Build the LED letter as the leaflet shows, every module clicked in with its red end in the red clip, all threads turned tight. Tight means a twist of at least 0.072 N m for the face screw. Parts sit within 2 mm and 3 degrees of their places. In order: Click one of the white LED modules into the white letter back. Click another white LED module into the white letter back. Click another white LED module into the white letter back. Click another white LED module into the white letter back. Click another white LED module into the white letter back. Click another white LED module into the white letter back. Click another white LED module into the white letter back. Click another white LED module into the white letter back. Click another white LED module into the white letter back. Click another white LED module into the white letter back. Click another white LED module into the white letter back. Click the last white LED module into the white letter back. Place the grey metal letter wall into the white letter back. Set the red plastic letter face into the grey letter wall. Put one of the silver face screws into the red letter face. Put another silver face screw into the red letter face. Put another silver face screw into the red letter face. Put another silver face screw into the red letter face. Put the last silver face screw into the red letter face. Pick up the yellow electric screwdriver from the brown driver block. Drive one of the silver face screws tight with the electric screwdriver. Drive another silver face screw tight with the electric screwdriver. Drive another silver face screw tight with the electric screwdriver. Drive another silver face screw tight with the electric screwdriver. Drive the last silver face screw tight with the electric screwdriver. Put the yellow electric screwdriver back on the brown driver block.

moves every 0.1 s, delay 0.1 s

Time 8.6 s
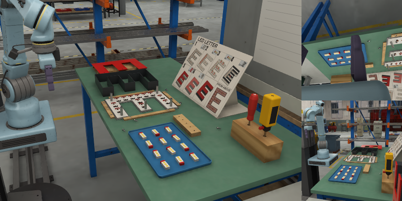C525 R419591475499600501461499592072e371529540

hold
B500496500
B500486500
B500472500
B500460500
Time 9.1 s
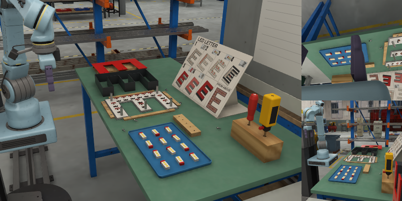C525 R421591470499600500461499592072e373529535

B500450500
B500444500
B500440500
B500442500
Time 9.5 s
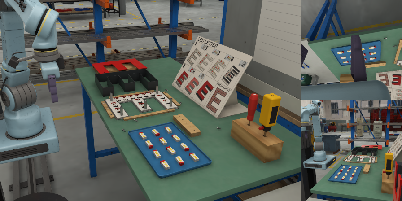C525 R430591447499600501461499592072e382529513

B500447500
B500454500
B500465500
B500478500
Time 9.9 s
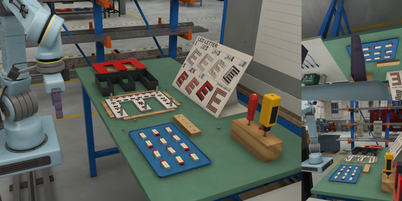C525 R438591429499600501461499592072e390529494

hold
hold
hold
hold
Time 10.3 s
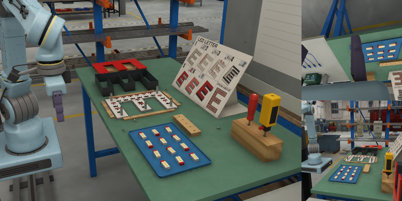C525 R439591427499600501461499592072e391529493

hold
hold
R508507510500506500460
R516514521500512500460
R524521531500517500460
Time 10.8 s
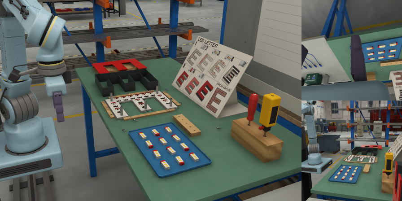C525 R441593430499600501467499594063e391529494

R528524535500521500468
R531527538500523500500
R531527539500523500500
R530526539500523499500
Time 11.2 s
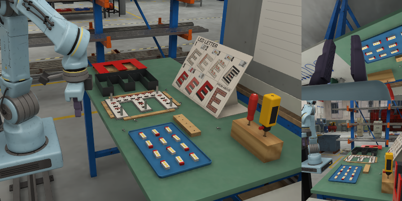C525 R453604445499600500497500600025e394529496

R530526539500524499500
R530526539501524499500
R530527538501523500500
R531526538500523500500
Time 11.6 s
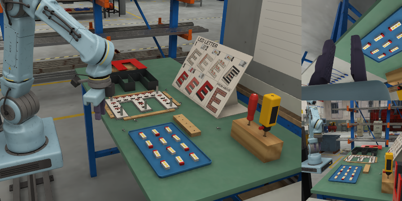C525 R466615462500600501532499595025e402531498

R530526538500523500500
R530526538500523500500
R530526538500523500500
R530525538500522499500
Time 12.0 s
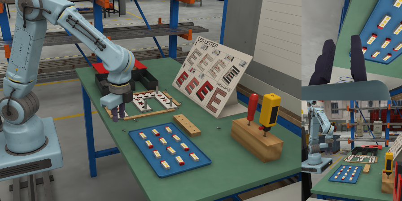C525 R480627479499600500562501578025e414535502

R529526538501522499500
R529529537501522500500
R525530531500519500500
R516529521500513500500
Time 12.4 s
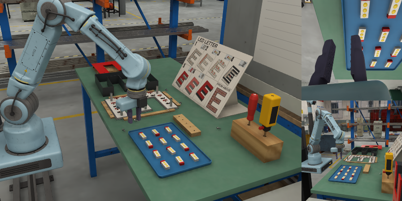C525 R492639495499600500584500554025e428541509

R509526511500507499500
R503515503
R500505501
R500500500500500500500
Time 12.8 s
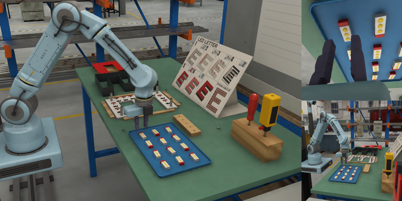C525 R495648499500600500589500546025e433545510

hold
R500501499
R501509496
R502518494
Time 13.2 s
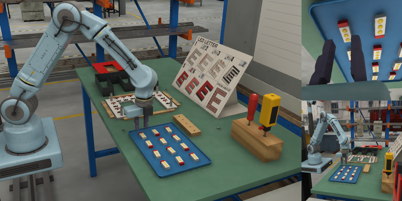C525 R496648499500600500589500546025e434545510

R502520495
R500515497501501500500
R498508499
R498503499500500500500
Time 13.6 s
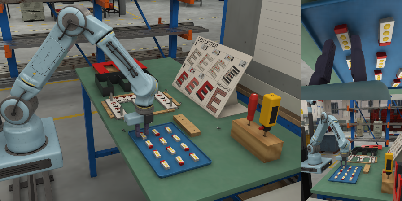C525 R496656497500600500589500545025e438548509

R498500499
hold
R500500500
R501500500500500500475
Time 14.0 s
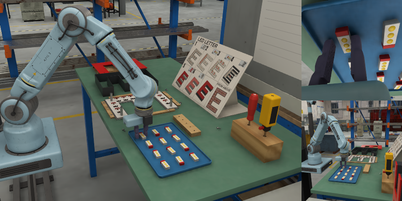C525 R495656497500600500589500545025e437548509

hold
R500500500
hold
hold
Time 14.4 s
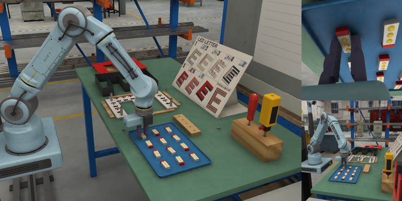C525 R495656497500600500589500545015e437548509

hold
hold
hold
R500486500
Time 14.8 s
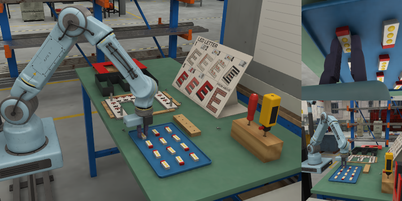C525 R495656497500600500589500545014e437548509

R499472502
R497463511
R496464524
R493475538500501500500
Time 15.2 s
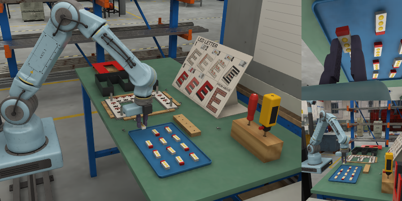C525 R495642502500600500589500545014e429542512

R491488548
R491496553500501500500
R490498554500501500500
R490499553500501501500
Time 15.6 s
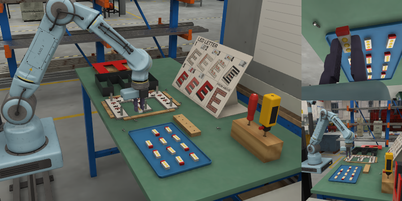C525 R491639524500600500590500544014e424540521

R490498554501502501500
R490498553
R490498553
R491498554500501500500
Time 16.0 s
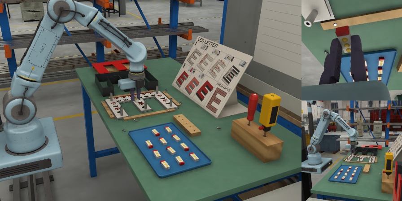C525 R486638547500600500591500542014e421540530

R491498554
R490499555500501500500
R490499553e499506520
R490500553501501500500
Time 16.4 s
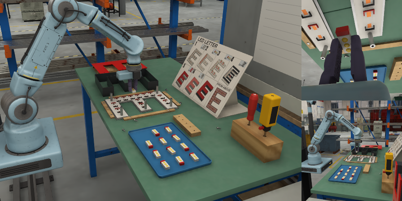C525 R482637574500600500592500540014e420543540

R491504549
R494517537500501500500
R497529520
R499532508
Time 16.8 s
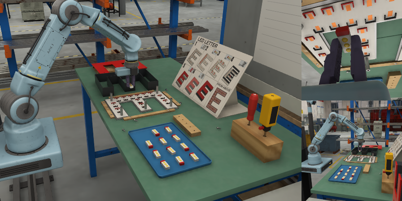C525 R480644587500600499592501539014e422548549

R499527502
R500516500
hold
hold
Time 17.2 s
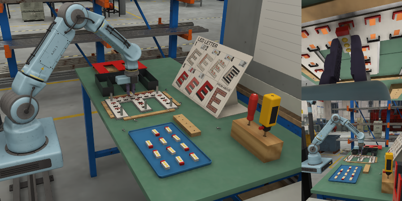C525 R479651587500600500592500539014e424551552

hold
R503503498
R504506496
R503506497
R501504499
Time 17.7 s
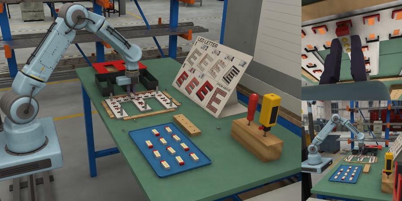C525 R481653586500600500592500539014e426552552

R500504500
R500505500
R500505500
R500505500
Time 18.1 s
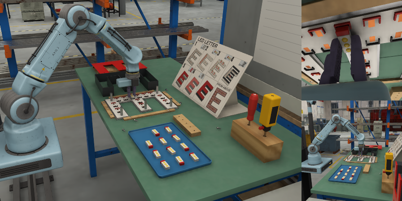C525 R481655586500600500592500539014e426552552

R500507500
R500509500
hold
hold
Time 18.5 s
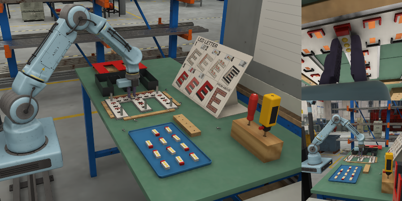C525 R481655586500600500592500539014e427553553

R500505500
R500503500500501501510
R500502500500501501504
R500502500500500500500
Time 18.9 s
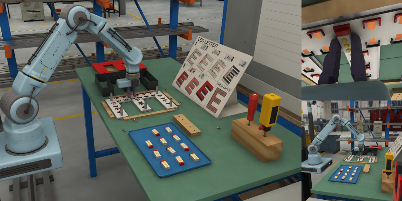C525 R481656586499600500592501538023e427553553

hold
hold
hold
hold
R500486500
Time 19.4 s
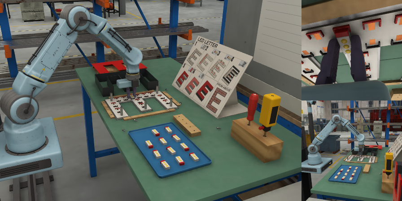C525 R481656586499600500592501539018e427553553

R501471499500500500506
R503459495
R507458488
R515471473
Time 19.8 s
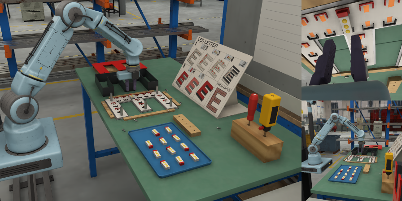C525 R482640584500600500592500539024e422547547

R522489459500501500500
R526500452
R525502452500501500500
R526502451
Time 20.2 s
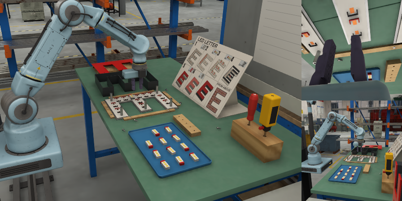C525 R492638565500600500593500538024e426546539

R526502451
R526502452500501500500
R526503452e517506478
R525503453e517507478
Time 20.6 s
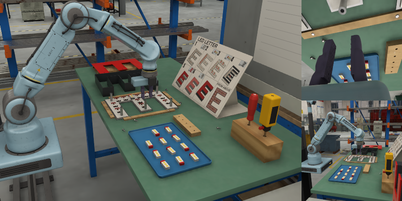C525 R505639541499600500593501537024e433548530

R525503452500501499500e517508479
R526502451e518509479
R525503452499501500500e519511479
R525506453
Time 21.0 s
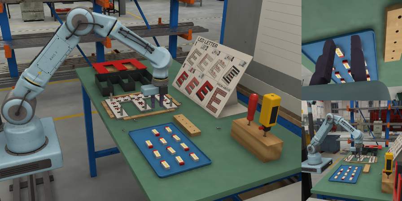C525 R514640523500600500593500536024e441552521

R523511457
R515517471500501499500
R508520485
R503514495
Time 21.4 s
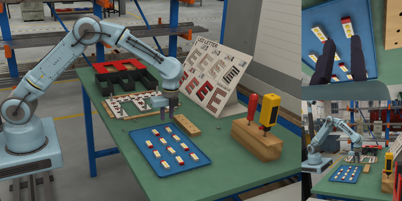C525 R521646510500600500594500535024e448558515

R501505499500500500500
R500500500
hold
hold
hold
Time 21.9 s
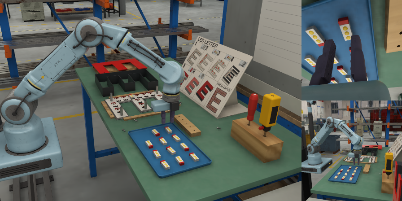C525 R522648509500600500594500535024e449558515

hold
R500500501
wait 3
R500510498
R501520497
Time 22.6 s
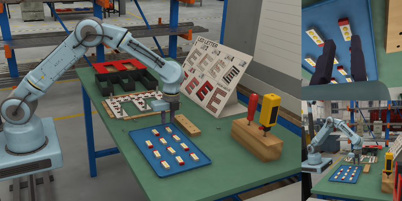C525 R521649509500600500594500535024e449559515

R501521497
R500515499
R499508499
R498503499
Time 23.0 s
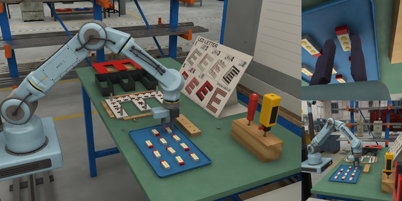C525 R522656508500600500594500535024e452562514

hold
R499500500500499500500
R500500500500499500475
hold
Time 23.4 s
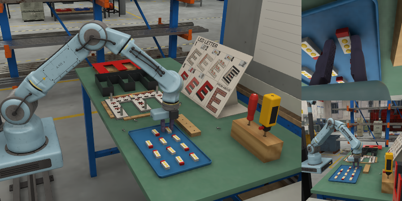C525 R521656508500600500593500536024e452561514

hold
hold
hold
hold
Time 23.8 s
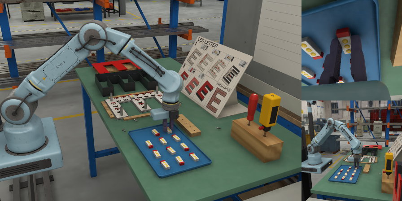C525 R521656508500600500593500536014e452561514

hold
hold
R500486500
R499472501
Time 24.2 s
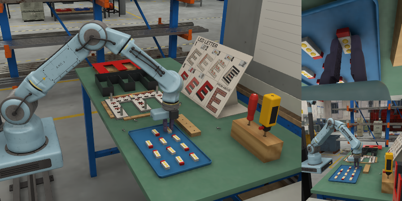C525 R521654508500600500593500536014e451561514

R494462508
R488463518
R479474531
R473487540
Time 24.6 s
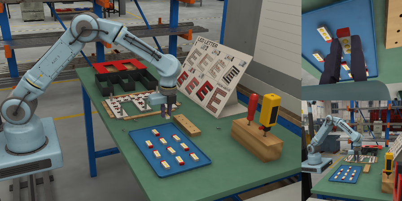C525 R516640516500600500593500536014e442552518

R471496545500499500500
R471498545
R470498545
R470498545500499501500
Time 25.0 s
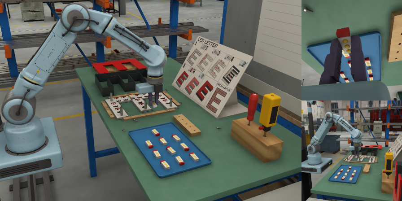C525 R503638535501600500593499536014e432546526

R470498545
R471498545
R470498546
R470498545500499500500
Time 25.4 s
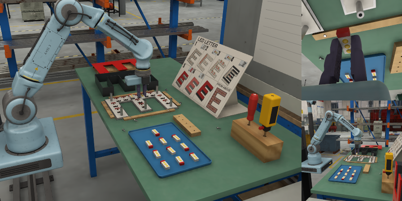C525 R491637555500600500593500537014e424543534

R470499544
R471498544501499500500
R471500544
R472504542
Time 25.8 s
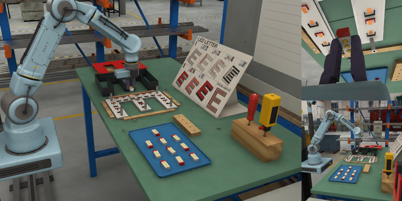C525 R476637577500600500592500538014e417542541

R480517530
R490529517500499500500e509510513
R496532507
R499527501
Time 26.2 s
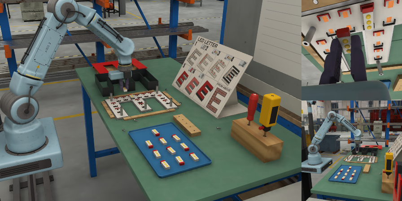C525 R472649583500600500592500539014e418545547

R500515500
hold
hold
hold
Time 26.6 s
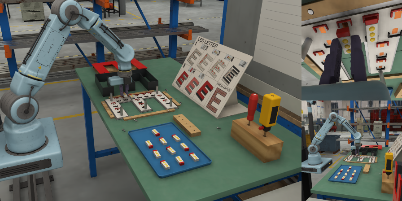C525 R472651583500600500592500539014e420546548

hold
R500504500500500501500
R501508500
R501507500500501501500
R500504500
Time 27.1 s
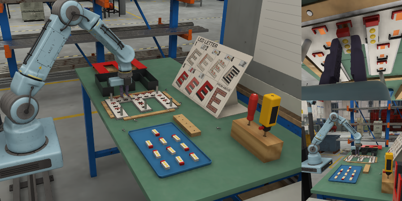C525 R472653583499600500592501539014e421548549

R500504500
R500505500
R500505500
R500505500
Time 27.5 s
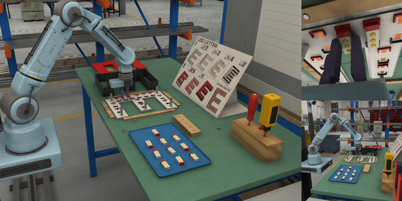C525 R472655583499600500592501538014e422548550

R500507500
R500509500
hold
hold
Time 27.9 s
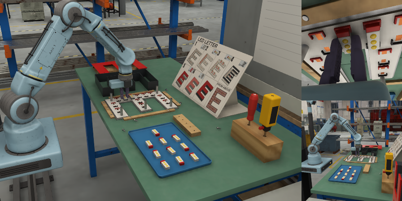C525 R472655583499600500592501538014e422548550

R500505500
R500502500500499500510
R500501500500499500504
hold
